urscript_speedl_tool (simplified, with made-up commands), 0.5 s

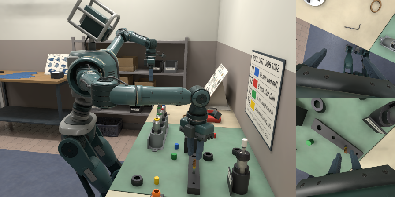R 163 410 740, 0 100 0, 63 0 -77, 26. L 17 282 1491, 0 100 0, 3 0 -100, 110. Base. Camera 512, 0 27 96, 100 0 0

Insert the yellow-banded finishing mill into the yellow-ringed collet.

right: speedl(in_tool([0.002, 0.000, 0.051, 0.00, 0.00, 0.00]), a=5)
right: rq_move(194)
left: speedl(in_tool([0.000, 0.000, 0.000, 0.00, 0.00, 0.00]), a=5)
left: rq_move(0)
set_base([0.000, 0.000, 0.000])
